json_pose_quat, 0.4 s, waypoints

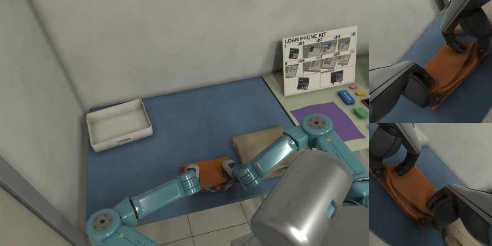R 465 -15 829, 1 0 -100, 100 -9 1, 32, tips 15 22 124, 21 69 125, 4 69 125. L 494 121 831, 0 0 -100, -94 35 -1, 31, tips 15 -22 124, 21 -69 126, 4 -68 125. Base. Camera 4 278 1781, 64 -18 -75, -33 -94 -6
{"right": {"position": [0.465, -0.015, 0.829], "rotation": [0.003, 0.738, 0.675, 0.003], "gripper": 0.032, "thumb": [0.015, 0.022, 0.124], "index": [0.021, 0.069, 0.125], "middle": [0.004, 0.069, 0.125]}, "left": {"position": [0.494, 0.121, 0.831], "rotation": [0.000, -0.572, 0.820, -0.003], "gripper": 0.031, "thumb": [0.015, -0.022, 0.124], "index": [0.021, -0.069, 0.126], "middle": [0.004, -0.068, 0.125]}, "base": [0.000, 0.000, 0.000]}

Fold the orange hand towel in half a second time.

{"right": {"position": [0.471, -0.015, 0.828], "rotation": [-0.004, 0.738, 0.675, -0.005], "gripper": 0.018, "thumb": [0.015, 0.029, 0.124], "index": [0.021, 0.061, 0.126], "middle": [0.004, 0.061, 0.125]}, "left": {"position": [0.500, 0.118, 0.830], "rotation": [-0.005, -0.572, 0.820, 0.004], "gripper": 0.017, "thumb": [0.015, -0.028, 0.124], "index": [0.021, -0.060, 0.126], "middle": [0.004, -0.060, 0.125]}}
